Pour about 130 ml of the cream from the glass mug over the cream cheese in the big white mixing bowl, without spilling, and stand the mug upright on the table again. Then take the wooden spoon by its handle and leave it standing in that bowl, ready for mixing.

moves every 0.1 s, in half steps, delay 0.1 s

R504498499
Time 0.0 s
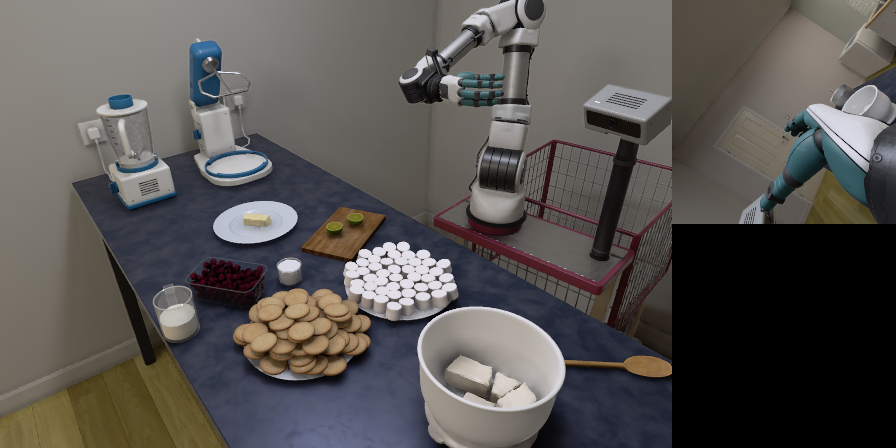C529 R586572527594489468468495405096t515488623i521606624m504606625r487607622e624548612

R499498498
R489500495
R472504488
R458506480501502502500
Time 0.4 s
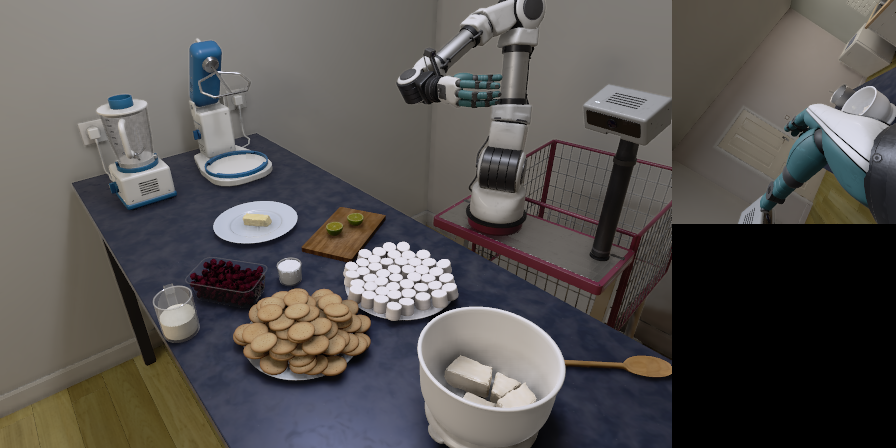C529 R584573526594489468468495406096t515488623i521606624m504606625r487607622e622547611

R436510474502504503500
R420512468505504504500
R406516462506506505500
R404516462507510507500
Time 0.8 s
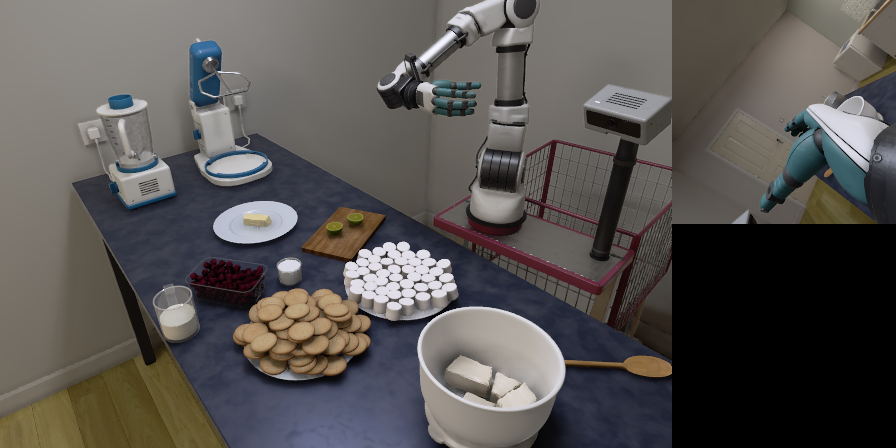C529 R568576520594492466465497406096t515488623i521606624m504606625r487607622e612542595

R402514463510514508500
R402514463511516509500
R402514463513518513500
R405514463515520514500
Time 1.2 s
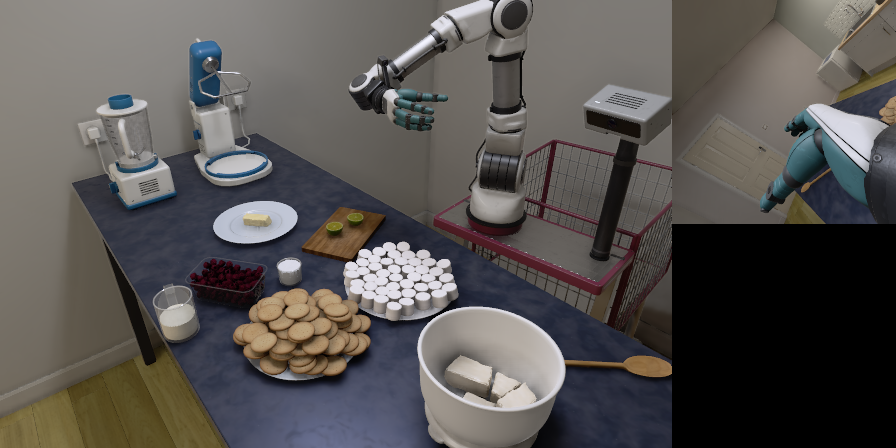C529 R546580511590501456456501410096t515488623i521606624m504606625r487607622e599541570

R403514464515522514500
R403516464515522511500e452522429
R402516463516522513500
R405514463515520514500
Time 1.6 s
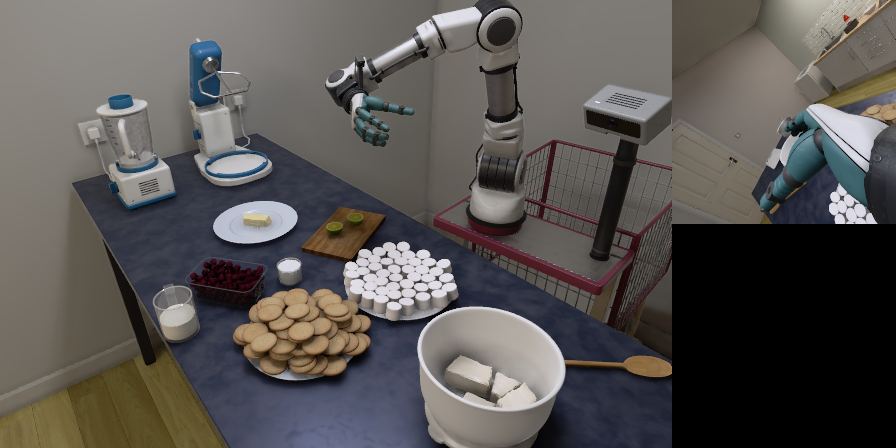C529 R524584503581516444443506418096t515488623i521606624m504606625r487607622e589545554

R403514464515522514500
R403516464516522513500
R404514466515522514500e455532451
R403516464515522514500e455536451
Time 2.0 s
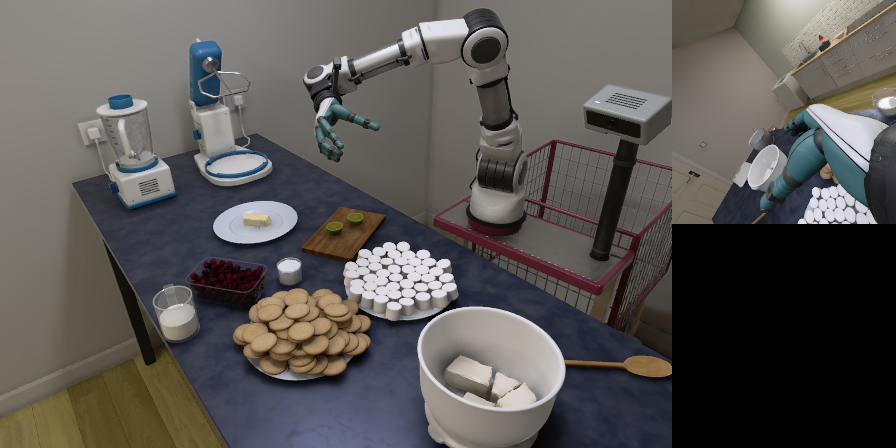C529 R502589495570531436431508428096t515488623i521606624m504606625r487607622e579551543

R403516464515522514500e453538457
R403516464515522514500e454538461
R404516466515522514500e454540464
R401520466515522514500e452544465
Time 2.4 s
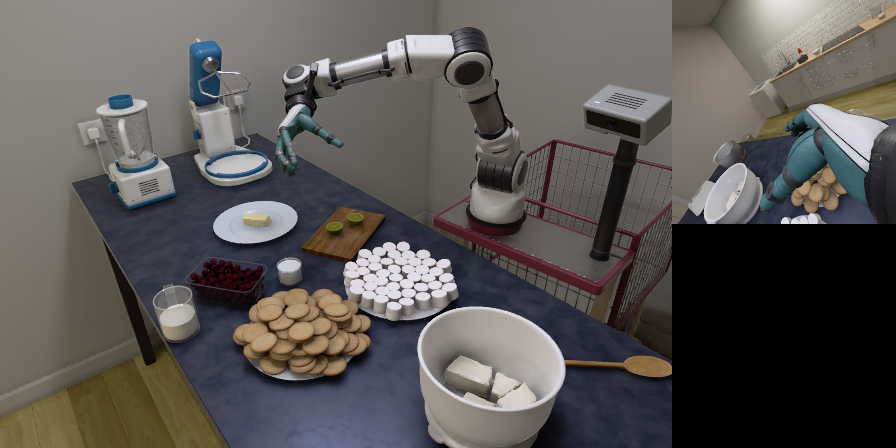C529 R480594487556545431420508440096t515488623i521606624m504606625r487607622e569559533

R404518469515522514500e454544468
R403520472515524514500e454546471
R405520471515522514500e453550474
R403522472515522514500e448554477
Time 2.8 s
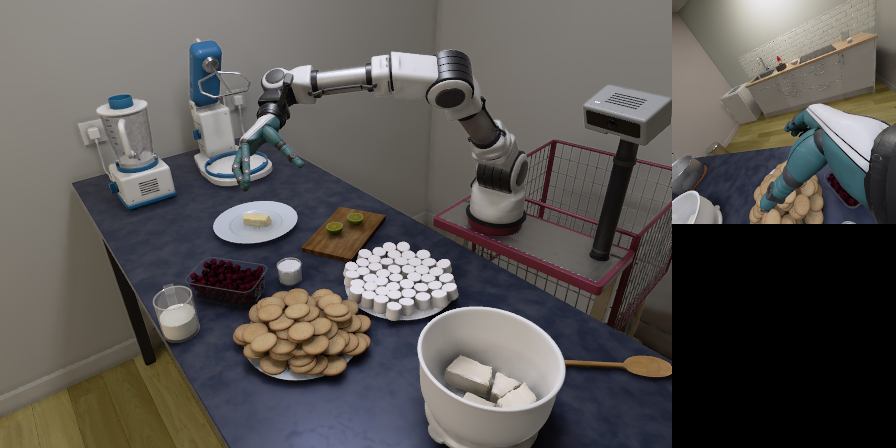C529 R459600480541558429412505454096t515488623i521606624m504606625r487607622e558569526

R403524474515522514500e449556482
R402526477515524514500e447560486
R404530483513522515500e447562490
R407536491514522517500
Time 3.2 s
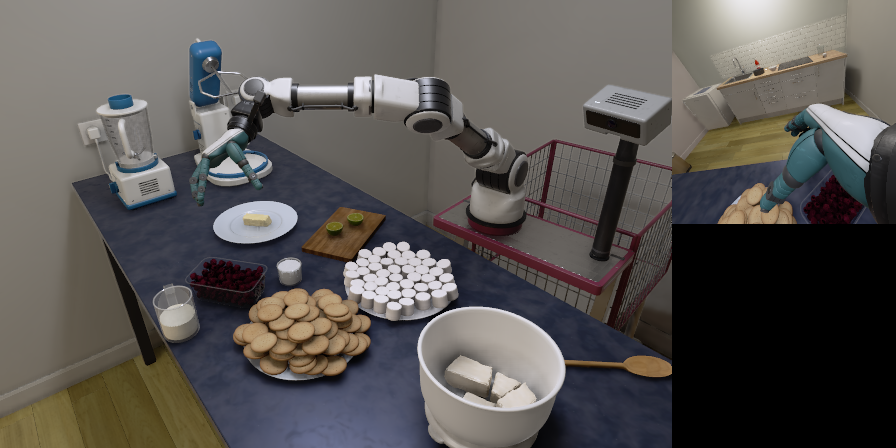C529 R437607474524569432405501468096t515488623i521606624m504606625r487607622e546582522

R411546500516522516500
R419554509515520514500
R423568511511518512500
R431580506510516510500
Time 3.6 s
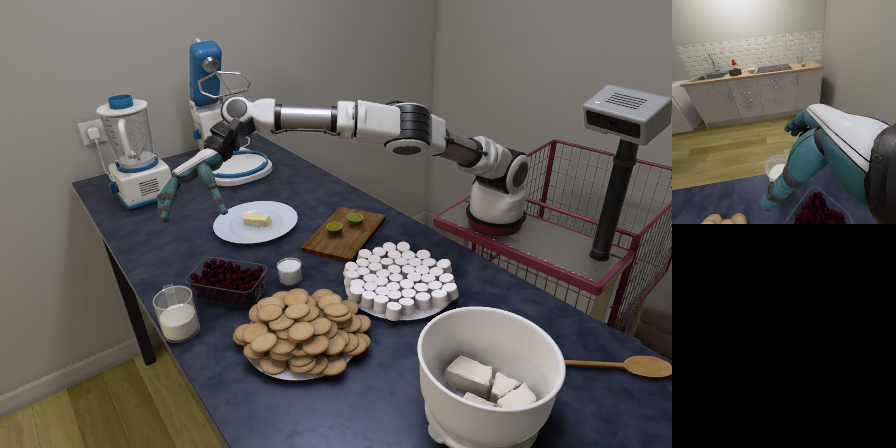C529 R417619475507578438402494481096t515488623i521606624m504606625r487607622e535595522

R446586491508514509500
R459590479506510508500e476568483
R477582470505506507500
R490570468502504503500
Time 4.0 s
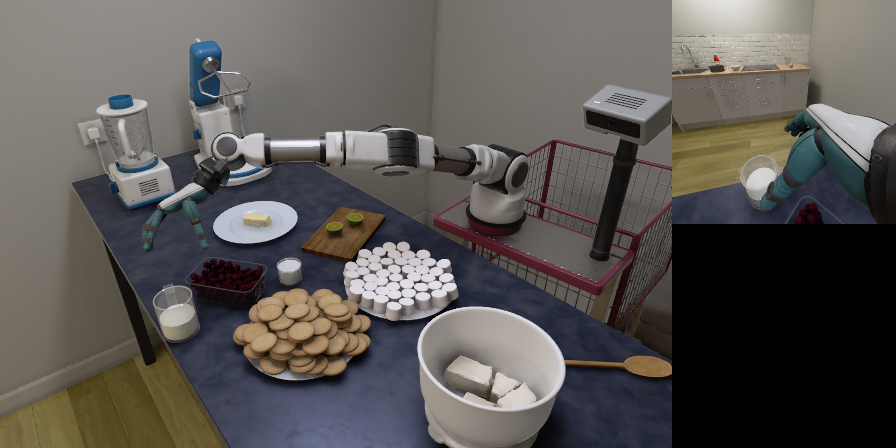C529 R405638472498581442401489488096t515488623i521606624m504606625r487607622e528608521

R498544475
R500528486
R502512492
hold
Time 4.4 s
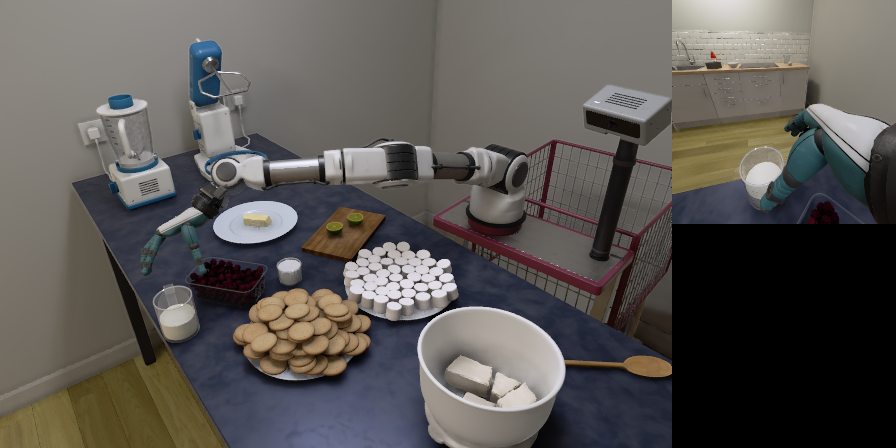C529 R404648468496582443401488490096t515488623i521606624m504606625r487607622e527615519

R504496499
hold
hold
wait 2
R506492501
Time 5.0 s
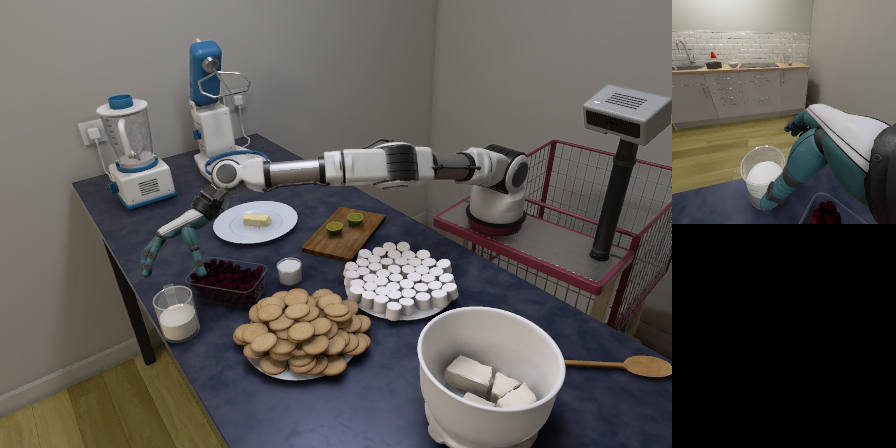C529 R404648467496582442401488490096t515488623i521606624m504606625r487607622e527615518

R506490501
hold
R504496499
hold
hold
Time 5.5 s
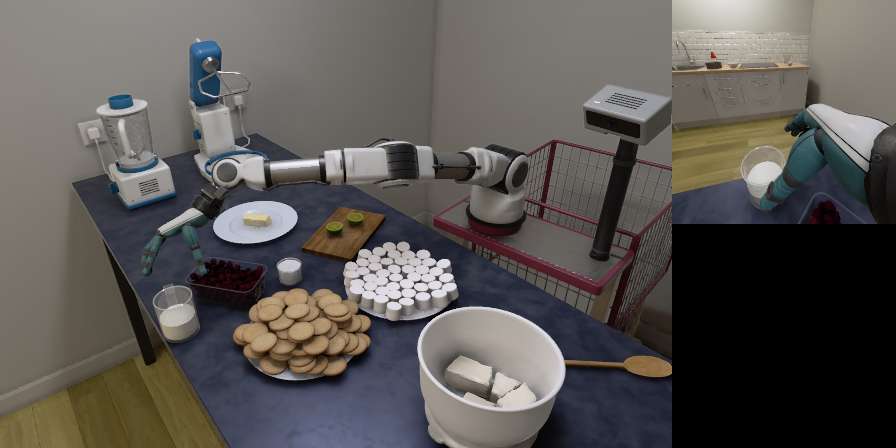C529 R404648468496582442401488490096t515488623i521606624m504606625r487607622e528615518

R503500498
R503506493
R501518487
R501528480
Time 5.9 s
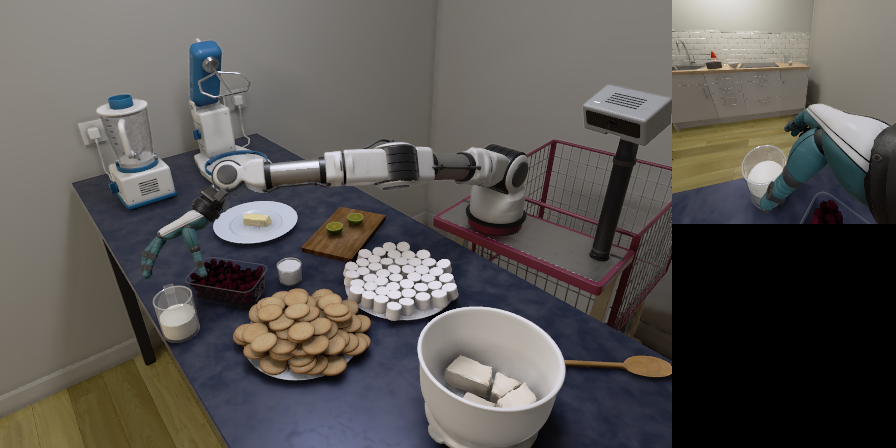C529 R404649467496582442401488490096t515488623i521606624m504606625r487607622e528615518

R500538476
R501542470
R501540470
R500534476
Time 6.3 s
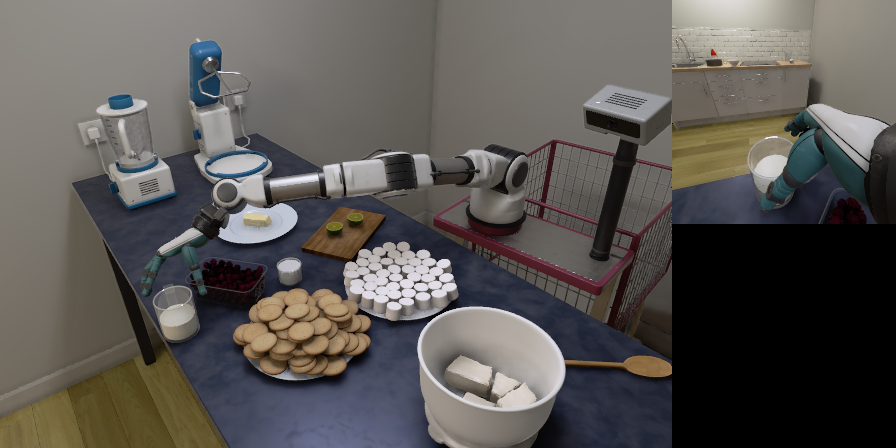C529 R404658461496582443401488490096t515488623i521606624m504606625r487607622e526621517

R502524482
R502514489
R503504493
hold
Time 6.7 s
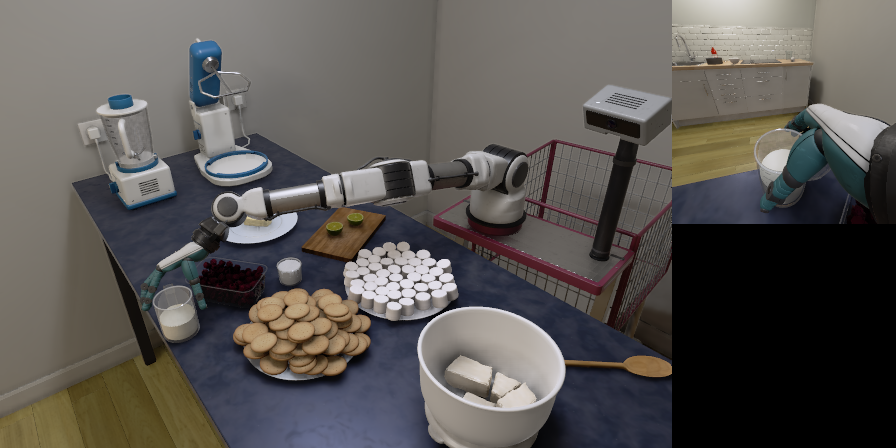C529 R404663457496582442401488490096t515488623i521606624m504606625r487607622e525625517

hold
Rt500502501i500498501m500498500r500498500
R504496499t500505501i500495501m500495500r500495500
Rt500504501m500495500r500495500
Rt500507500i500494500m500495500r500495500
Rt500506500i500495500m500495500r500495500
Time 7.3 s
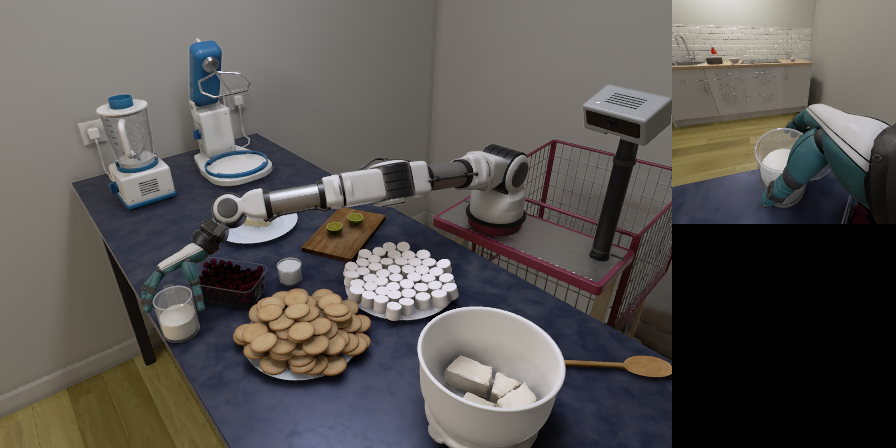C529 R404664457496582442401488490094t515492624i521601625m504602625r488602622e525626517

Rt500505500i500495500m500495500r500495500
Rt500506500i500495500m500495500r500495500
Rt500506500i500495500m500495500r500495500
Rt500506500i500499500m500495500r500495500
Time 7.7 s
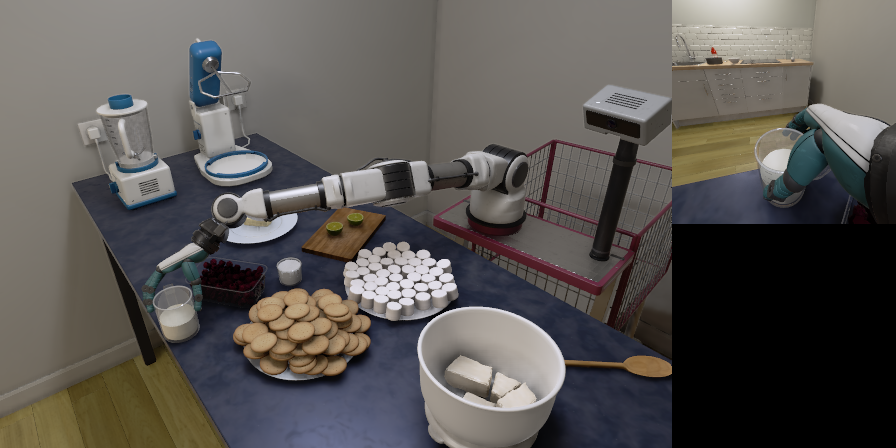C529 R404664457496582442401488490080t515499624i521594625m504596625r488596622e525626517

Rt499500500i500501500m500495500r500495500
Rm500495500r500495500
Rt500505501i500497501m500499500r500496500
Rt501519500i500489501m500497500
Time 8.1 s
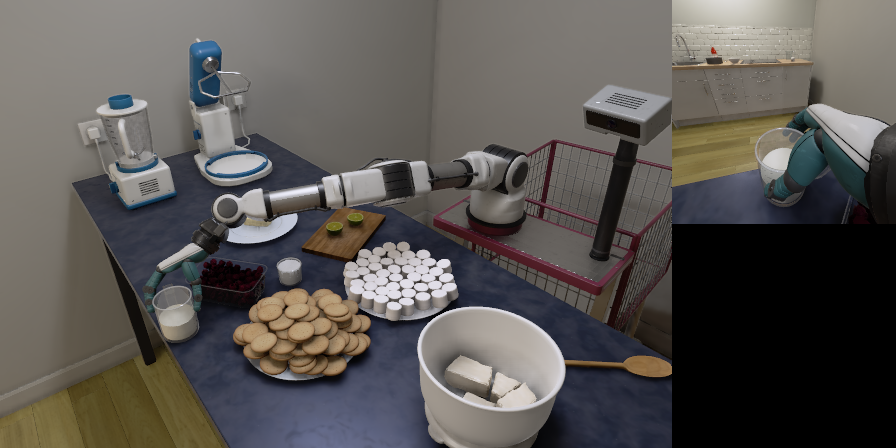C529 R404664457496582442401488490077t515500624i521594625m504591625r488589622e525626517

Rt502531498i500483501m500494500
Rt502536496i499480500m500490499
hold
hold
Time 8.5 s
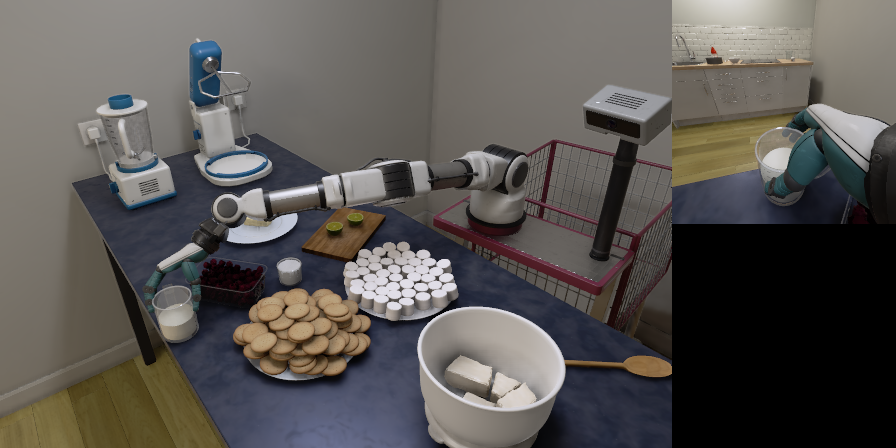C529 R404664457496582442401488490073t515504625i521592625m504591625r488587622e525626517

R503488501
R504480499i500481500
R512464499
R522450500e519474482
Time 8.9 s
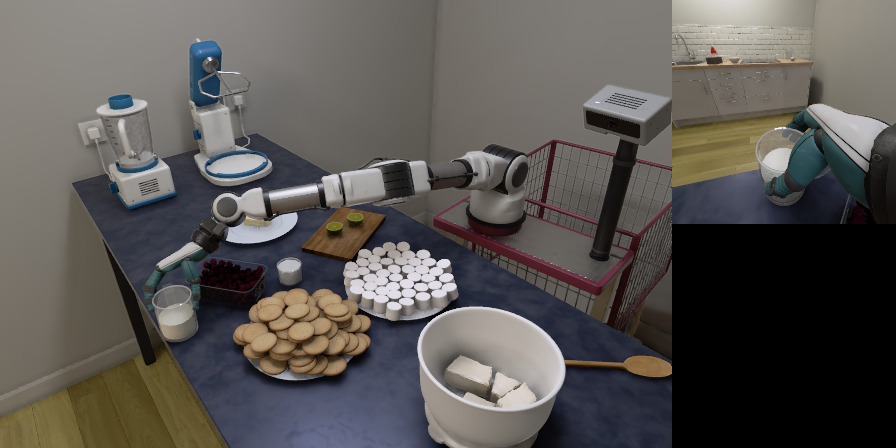C529 R403663457497582443401489490072t514504625i521591625m504591625r488587622e525625517

R528444502
R532452500
R529462500
R519476499
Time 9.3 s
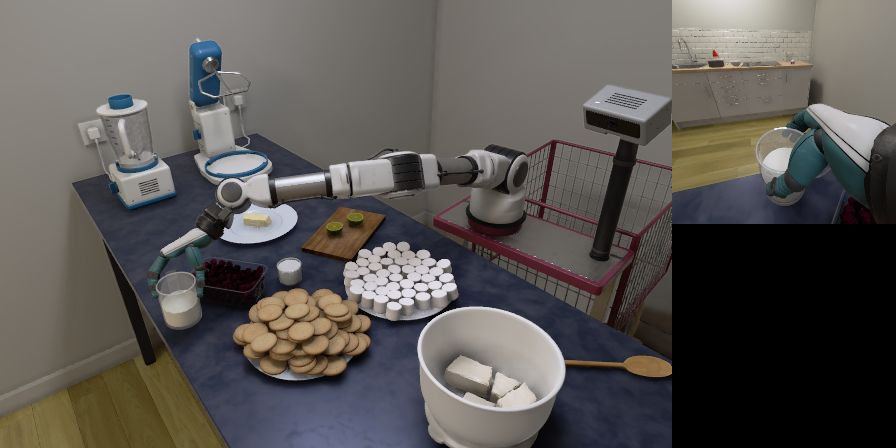C529 R408654457496582442401488490072t514504625i521591625m504591625r488587622e531618512

R510486500
hold
hold
Rt505534496i499482500
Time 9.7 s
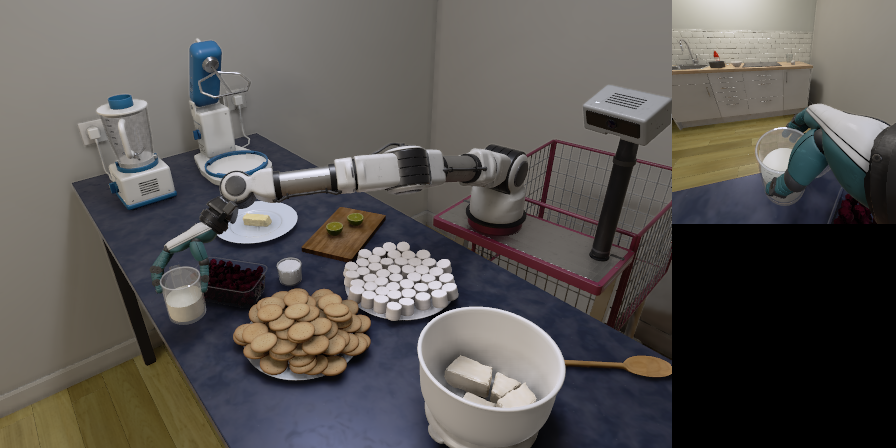C529 R410651457496582442401488490072t514504625i521591625m504591625r488587622e533615511

hold
R503488501
R503482501
R511470495
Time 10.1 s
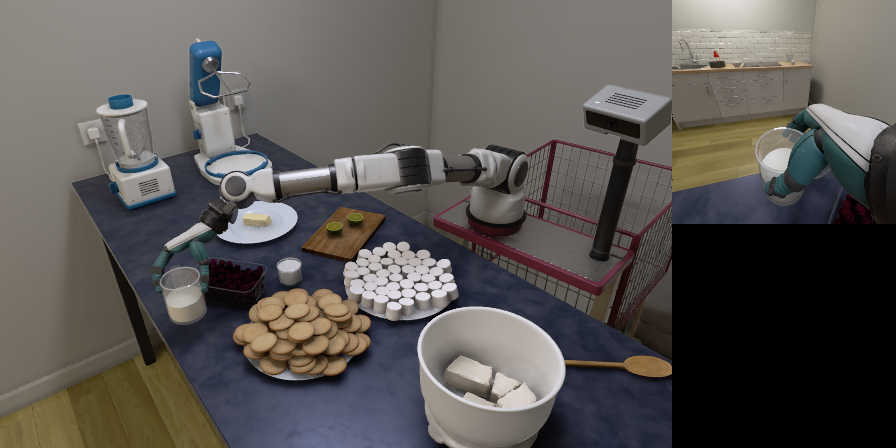C529 R410651457496582442401488490072t515504625i521591625m504591625r488587622e533615511

R524460486
R541454472
R558454458501502502500
R571456444501504502500e569470448
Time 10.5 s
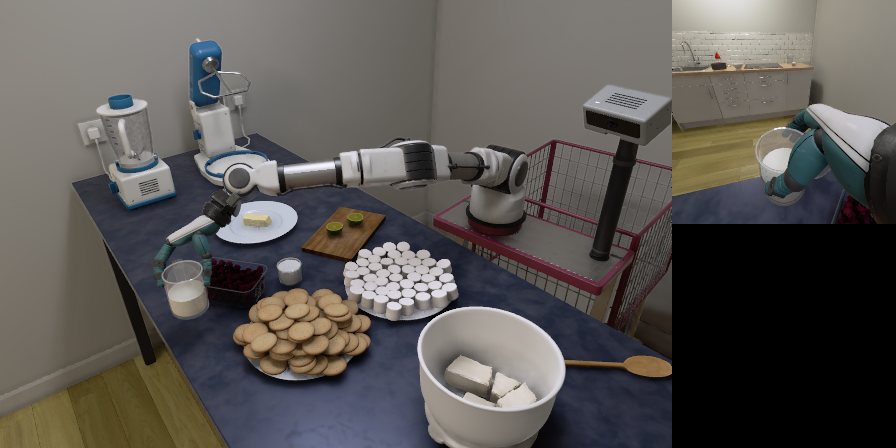C529 R415645454496582442401488490072t515504625i521591625m504591625r488587622e537610508

R583456436500504500500e578472444
R587460433500506500500
R589460435500506500500
R593464437502506499500
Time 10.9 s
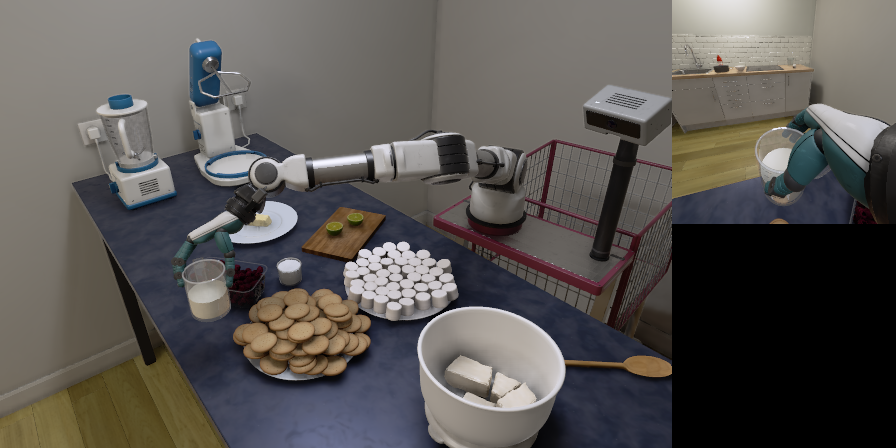C529 R431637441494581442401488493072t516504625i521591625m504590625r488587622e554603497

R598464441500506500500e592482457
R601466446501506502500
R603466452501506502500
R604466461500508500500
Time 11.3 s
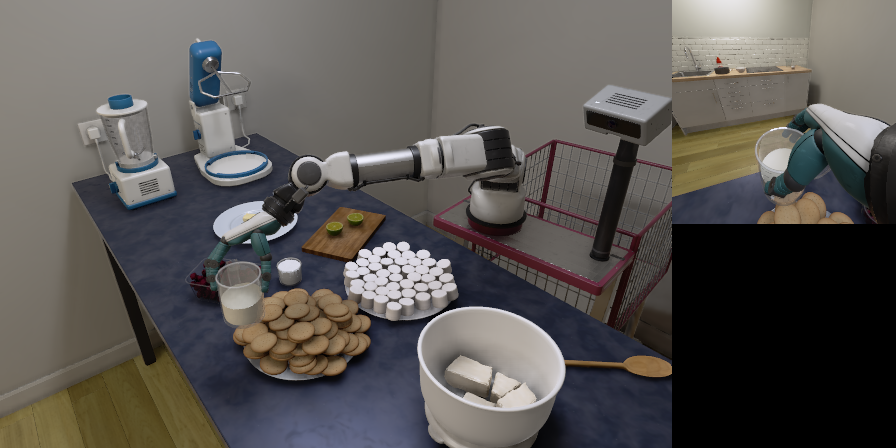C529 R451630429491582443401488498072t516504625i521591625m504590625r488587622e574598489

R608466463503508501500t502534495e601490474
R608468470506506501500e601500477
R612470472508506504500e605504479
R614468475513506508500e609512482
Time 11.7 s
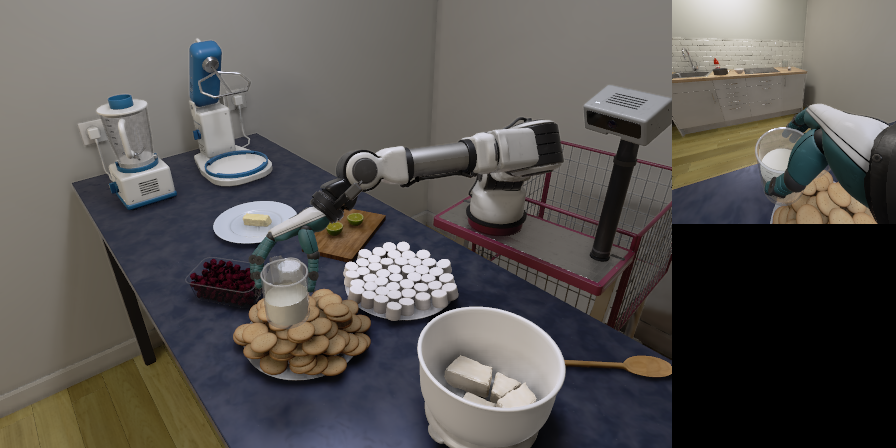C529 R473625421488582445401487503072t515504624i521591625m504591625r488587622e597594484

R615468480517506510500e608522484
R612472484518506512500e602532486
R617474483521506513500
R614480483522508511500
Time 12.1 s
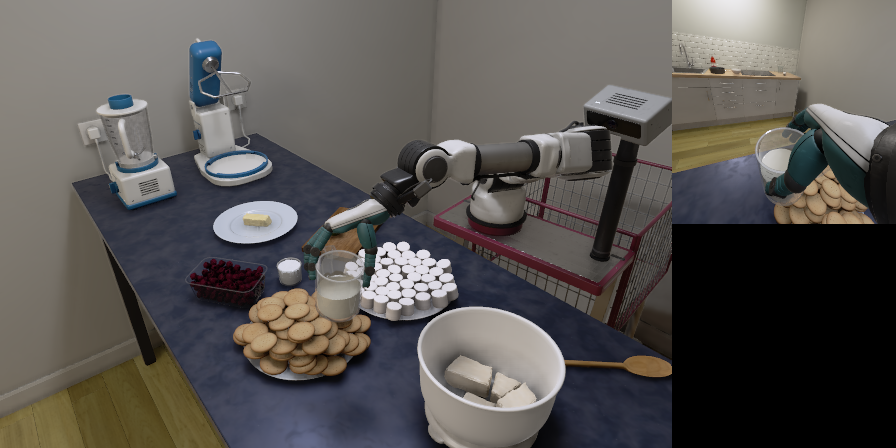C529 R497619417479586454402479506072t515504624i521591625m504591625r488587622e620598481

R616484482522508511500
R613494478522506511500e579558495
R615502477521504510500e573562496
R610514476518504509500e568560500
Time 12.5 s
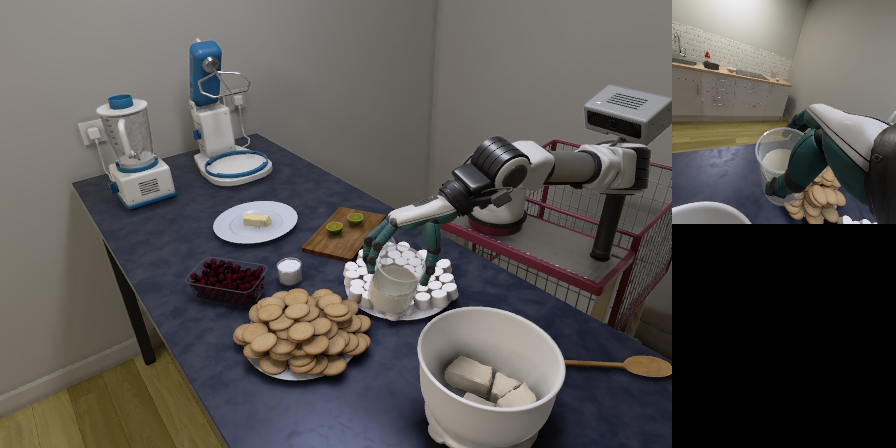C529 R521617414469590468405470507072t515504624i521591625m504590625r488587622e640608481

R596524478514504507500
R580530479511502505500
R561532483
R539524490503500501500
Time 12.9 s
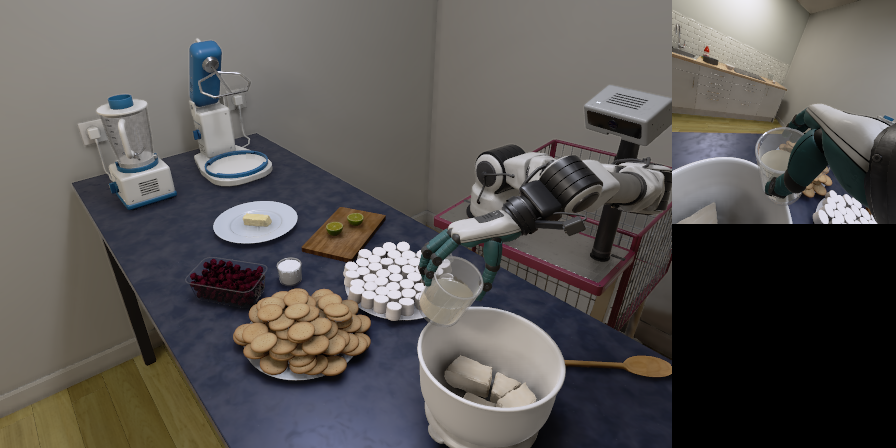C529 R541622409464590478407464506072t515503624i521591625m504590625r488587622e653619482

R524516493
R512506499
R506500501
hold
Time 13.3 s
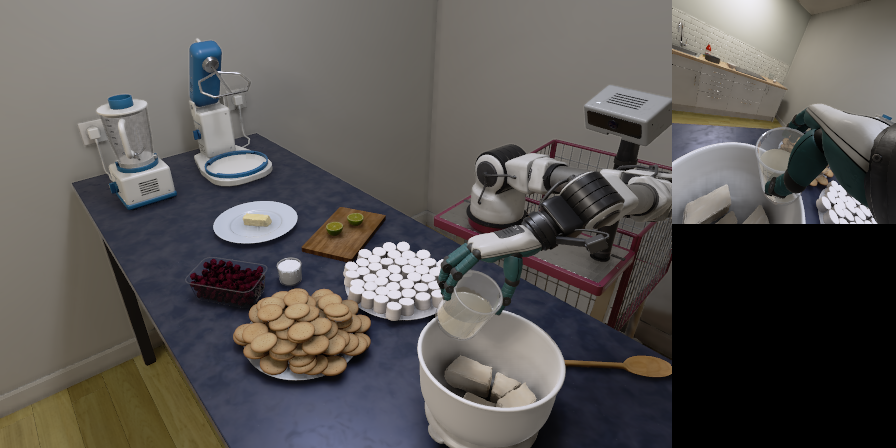C529 R547627407463591479407464506072t515503624i521591625m504590625r488587622e657623482

hold
hold
hold
hold
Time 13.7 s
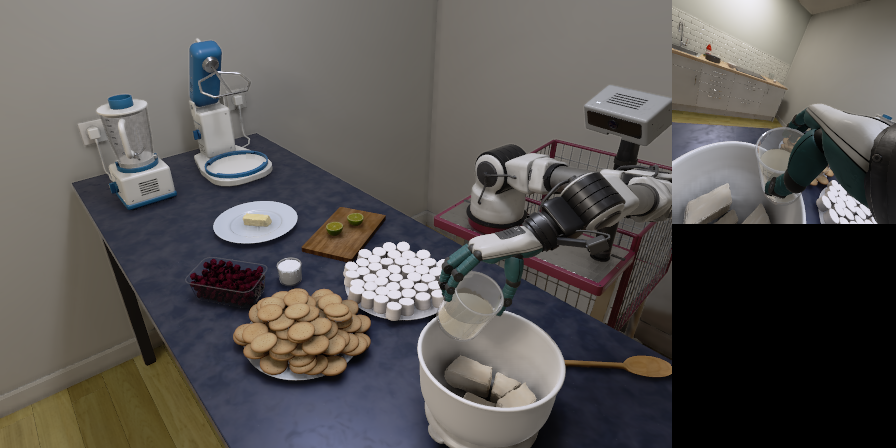C529 R547627407463591479407464506072t515503624i521591625m504590625r488587622e657623482

R499494506
R497494507
hold
hold
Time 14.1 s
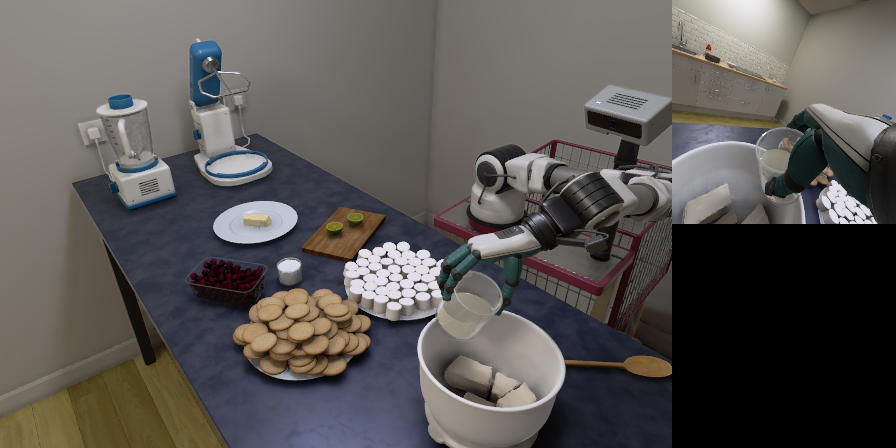C529 R547627407464591479407464506072t515503624i521591625m504590625r488587622e657623482

hold
R502494503504502502500
R504492502508502504500
R503492501513500505500
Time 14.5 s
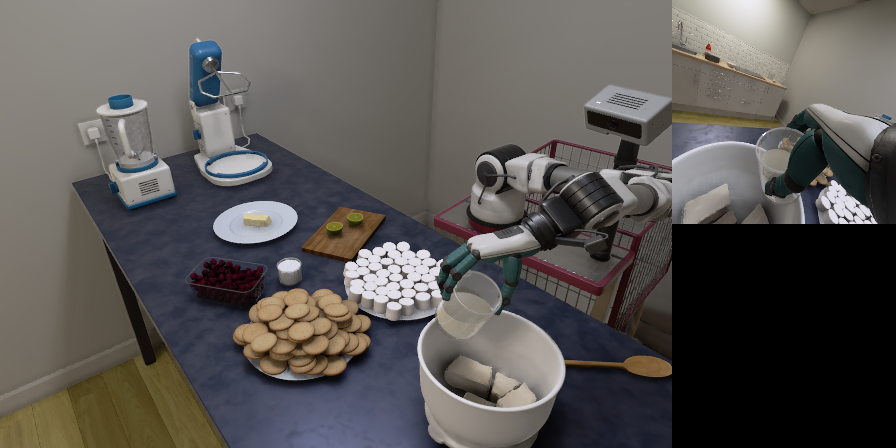C529 R547627407463591480407463506072t515503624i521591625m504590625r488587622e656623482

R503492501518500509500
R502494499525500512500
R503496498530500516500e484532487
R502496496533500516500e483536485
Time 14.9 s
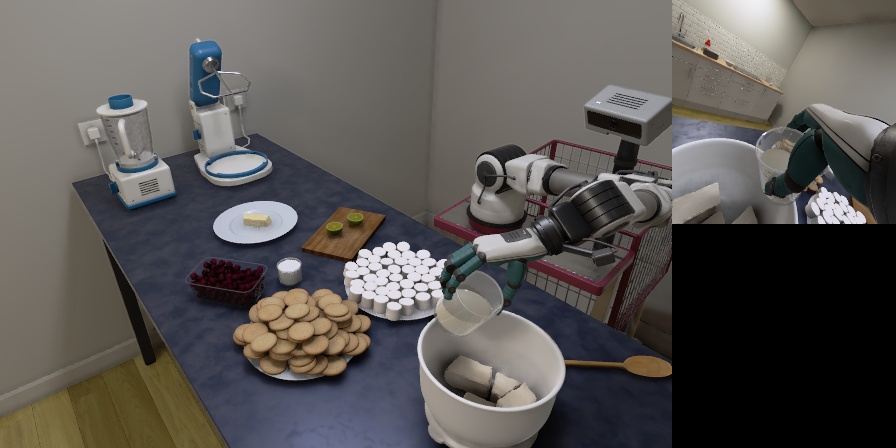C529 R547627407457590492410457501072t516503624i521591625m504590625r488587622e655626481

R505498494533500516500
R505496497530500516500t500534496
R505498497527500515500
R505498497522500511500
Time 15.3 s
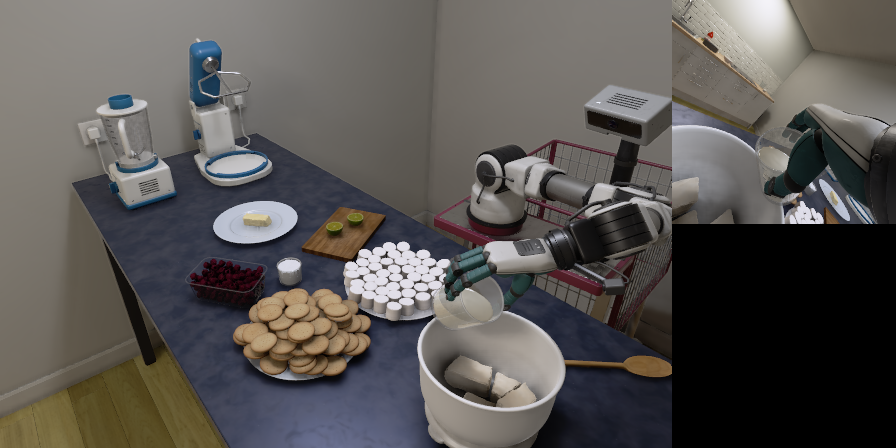C529 R547627406447584512415447490072t516503624i520591625m504590625r488587622e652632478

R503496498516500509500
R503494501512500507500
R503496501512500507500
R502496499511500505500
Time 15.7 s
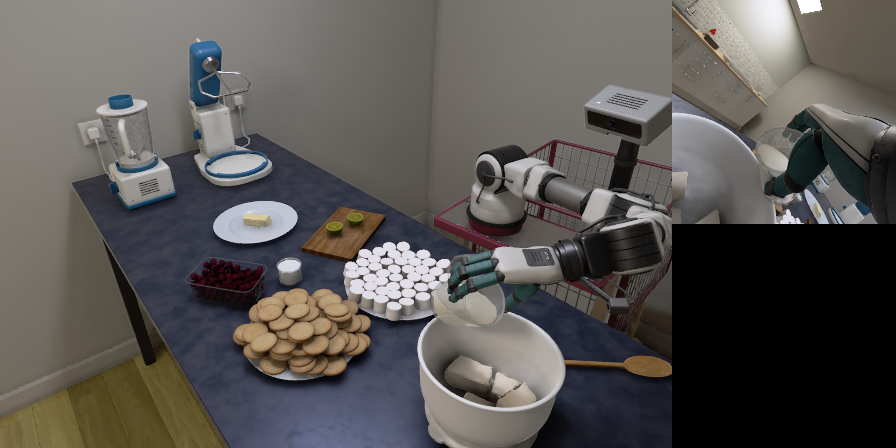C529 R548627406441578522419443483072t516503624i520591625m504590625r488587622e650636477

R502496499511500505500
R503496501511500505500
R503496501511500505500
R503496501509500506500
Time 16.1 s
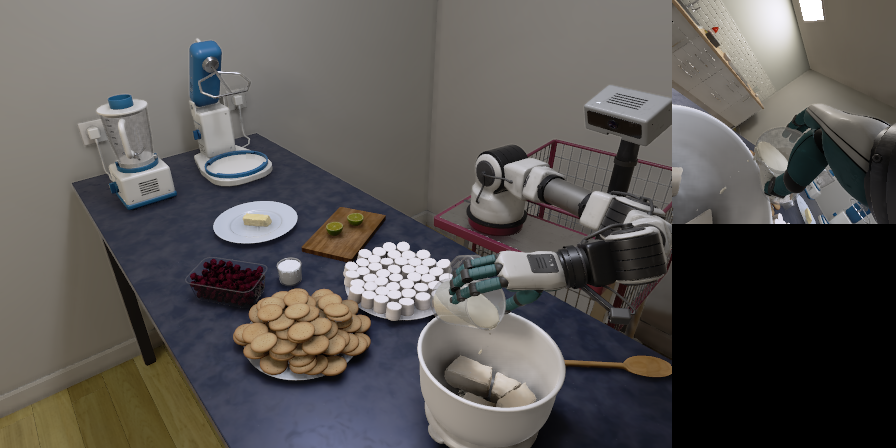C529 R548627405438573528421442479072t516503624i520591625m504590625r488587622e649637476

R503496498509500506500
R503498498511500505500
R502498499512500507500t499534496i501483500
R503496501512500507500
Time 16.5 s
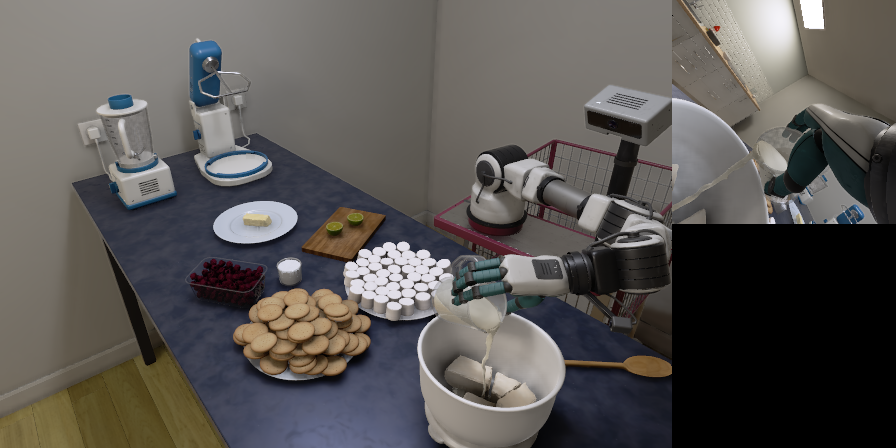C529 R548628405435569533424441475072t516503624i520591625m504590625r488587622e648639476

R504496499511500505500
R502496499511500505500
R502498499511500505500
R502498499511500505500
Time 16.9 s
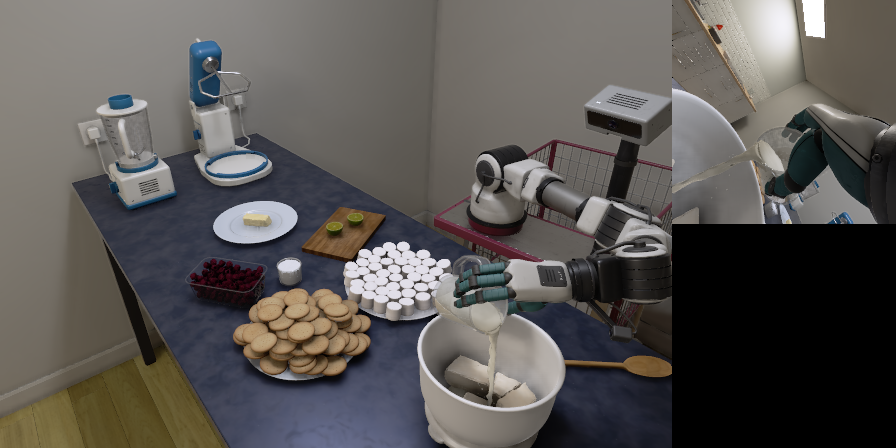C529 R549628404433563538426440470072t515503624i522591625m505590625r488587622e647641475

R504498499509500506500
R503498501509500506500
R503498501511500505500
R502498499511500505500
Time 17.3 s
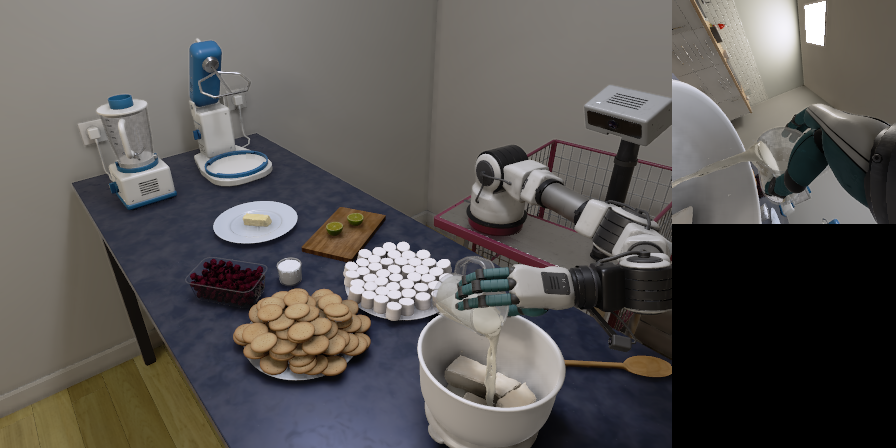C529 R549628404430558542429439466072t515503624i522591625m505590625r488587622e647643475

R503498498511500505500
R503498498511500505500
R504498499509500506500
R503498501509500506500e494518499
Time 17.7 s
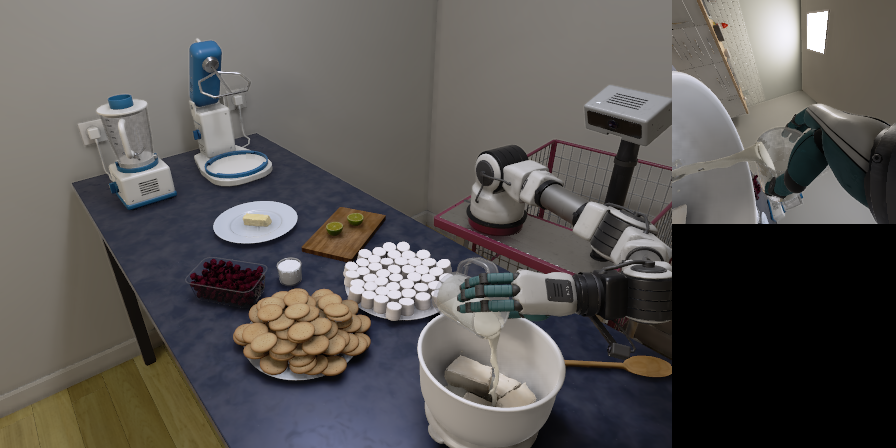C529 R549629403428552546431439461072t515503624i522591625m505590625r488587622e646645475

R503496501508500504500
hold
R499496503
R499496503
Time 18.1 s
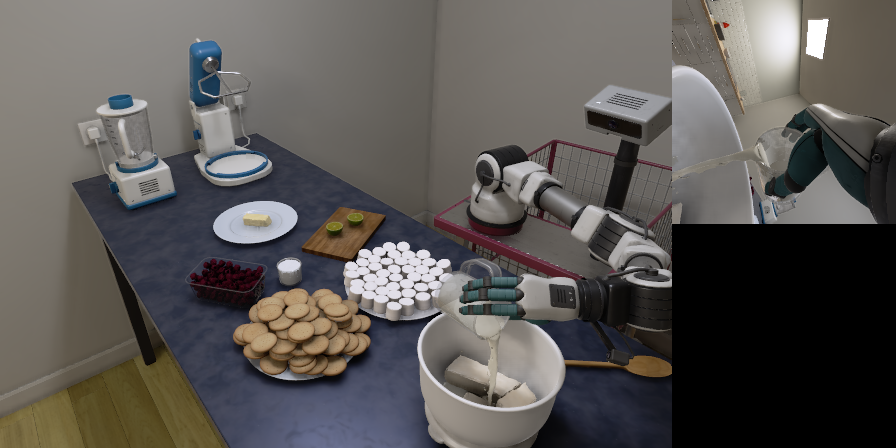C529 R550629402427548549432439458072t515503624i522591625m505590625r488587622e645647474

hold
hold
hold
hold
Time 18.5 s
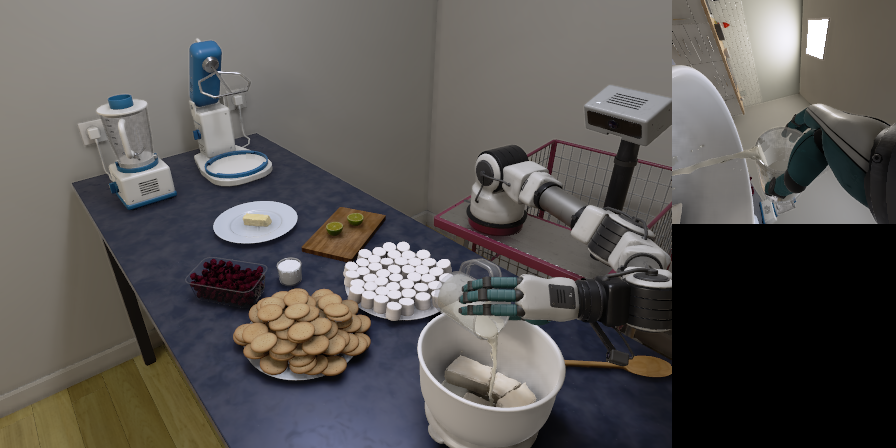C529 R550629402427548549432439458072t515503624i522591625m505590625r488587622e645647474

hold
R499494506496500498500t501535496i499483500
R498492508492500496500
R498488511483500492500
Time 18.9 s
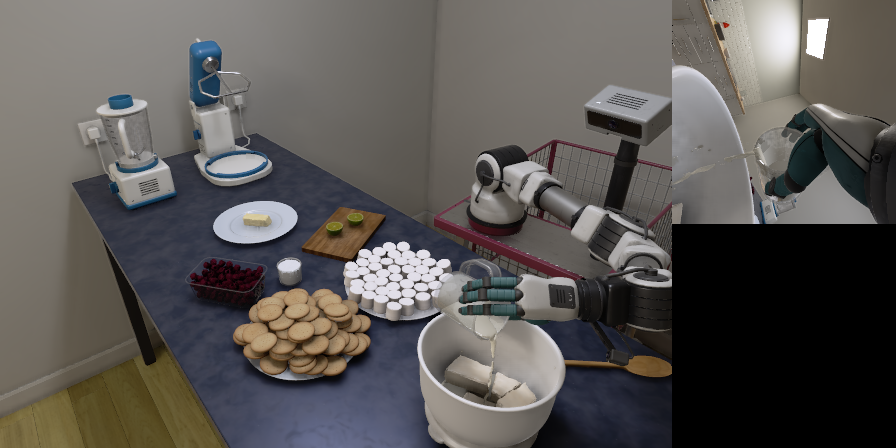C529 R549629403427549548432439459072t515503624i522591625m505590625r488587622e645647474

R496486512475500488500
R496486515470500484500
R494488516467500484500
R494486516466498482500
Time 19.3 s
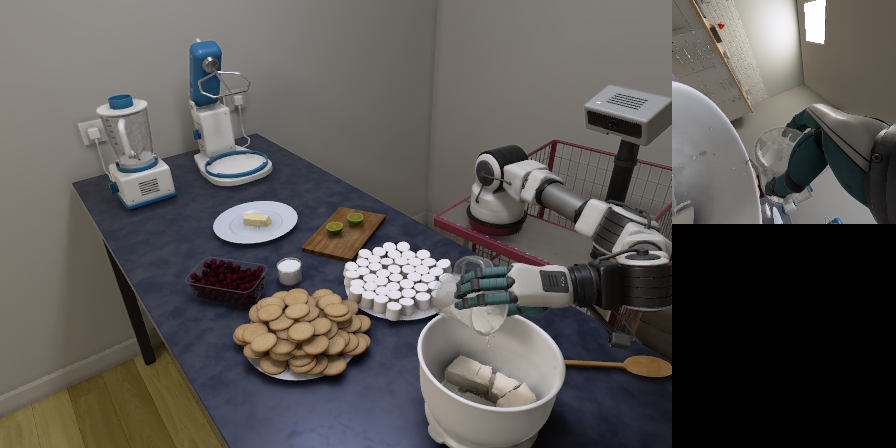C529 R549628404432562539427439469072t515503624i522591625m504590625r488587622e647642475

R495488513466498482500e513472508
R497488514466500482500
R495488513467500484500
R490484517464500483500
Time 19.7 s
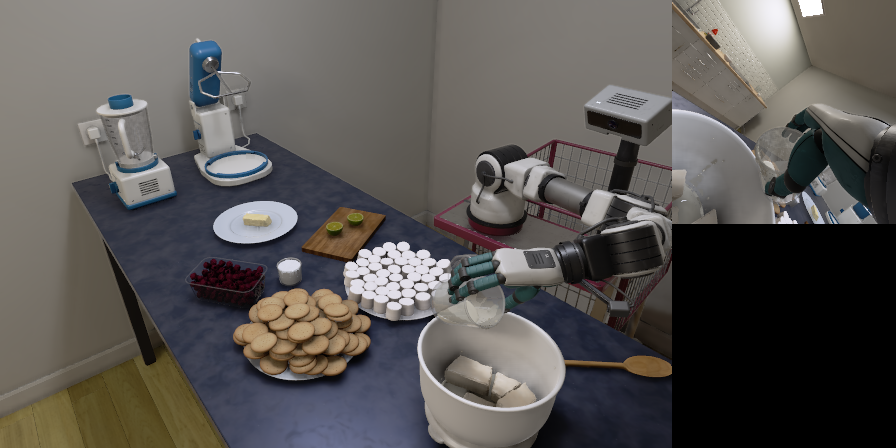C529 R548627406442578521419444483072t515503624i522591625m504590625r488587622e650635477

R484480516466500482500
R472472519466500482500
R458464527466500482500
R440460533467500484500e480444506
